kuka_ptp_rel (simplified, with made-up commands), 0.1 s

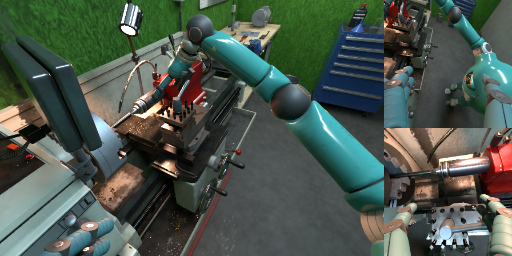R joints 120 62 -57 44 -98 90 -78, 709 -367 1200, 52 6 -85, -3 -100 -9, 118, tips 0 -70 146, 12 68 147, -12 64 148. L joints 118 65 -37 86 -40 93 -101, 397 77 1324, -17 -75 -64, -98 4 22, 126, tips 0 75 145, 12 -74 147, -12 -74 147. Torso joints 429. Camera 340 88 1522, 39 -65 -65, -87 -49 -3

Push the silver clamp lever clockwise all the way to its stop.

R: GRIP(121.6)
R: SET_middle({middle_x 0.0, middle_y 1.3, middle_z 0.4})
